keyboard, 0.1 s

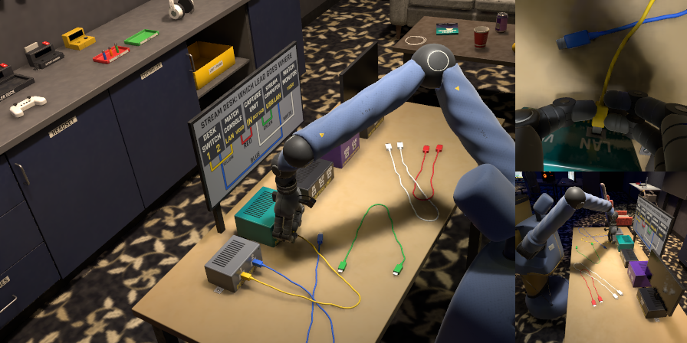R -50 1188 1357, -2 100 1, -46 0 -89, 8, tips 0 -17 159, 15 12 159, -15 14 160. Base. Camera 2022, -7 57 82, 99 13 0

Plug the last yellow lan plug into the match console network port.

> a2 w1 x8
